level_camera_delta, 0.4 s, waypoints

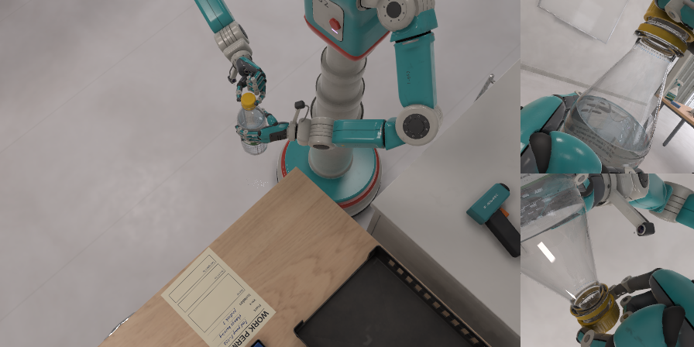R -88 927 552, -28 -15 -95, 96 0 -29, 14, tips 10 17 82, 10 52 83, 4 30 41, -7 28 37, -15 28 34. L -88 1018 563, -68 11 72, 73 3 68, 52, tips 9 -7 83, 13 -71 78, 3 -67 84, -8 -70 80, -19 -73 65. Camera 1155, -6 92 39, 100 7 0

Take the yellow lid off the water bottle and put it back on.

R499499499499443500486t500513496i500486497m500500500r500500500l500500500 L505498499500551501485t501463489i501504501m501518498r501506501l501503502
